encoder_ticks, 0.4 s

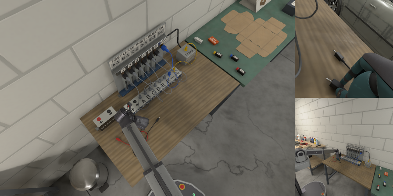R joints -1 74 237 -32 -95 142, 700 -101 798, 14 -12 -98, -69 -72 -1, 0, tips 16 40 122, 15 64 122, 7 34 80, -8 28 68, -16 30 59. Torso joints 696. Base. Camera 362 40 1949, 38 -20 -90, -50 -87 -2
2036,2886,237,1687,973,3664,0,16,40,122,15,64,122,7,34,80,-8,28,68,-16,30,59,696,0,0,2048

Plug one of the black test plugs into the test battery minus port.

2021,2857,181,1587,1160,3539,0,17,57,114,17,48,118,7,33,74,-8,28,65,-16,30,58,696,0,0,2048
